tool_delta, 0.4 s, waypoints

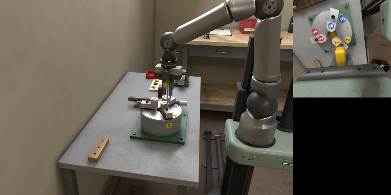R 91 459 992, 0 100 0, 92 0 -38, 17. Base. Camera 677, 0 44 90, 100 0 0

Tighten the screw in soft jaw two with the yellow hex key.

R500500500500500608483 B500500500
